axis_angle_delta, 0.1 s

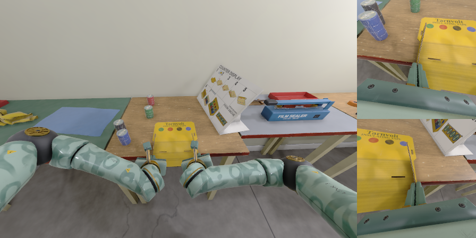R 469 -111 881, 76 -23 -60, 0 -93 37, 2. L 468 98 883, 77 13 -63, 0 -98 -19, 2. Base. Camera 160 -5 1362, 77 -4 -64, -5 -100 0

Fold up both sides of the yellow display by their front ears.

right position: 0.0 0.7 -0.2; rotation: -1.00 -0.03 0.00 12.0; gripper: 0.0
left position: 0.0 0.6 0.0; rotation: -1.00 0.02 0.00 14.0; gripper: 0.0
base: 0.0 0.0 0.0
